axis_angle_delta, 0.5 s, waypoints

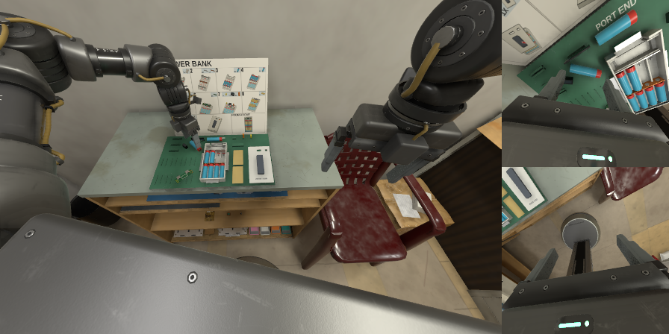R 337 -146 1171, 0 0 -100, 0 -100 0, 110. L 545 351 939, 0 0 -100, -52 -85 0, 71. Base. Camera 121 15 1430, 57 12 -81, 21 -98 0

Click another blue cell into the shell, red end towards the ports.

right position: 0.0 0.0 0.0
left position: -0.1 0.0 -2.1
base: 0.0 0.0 0.0
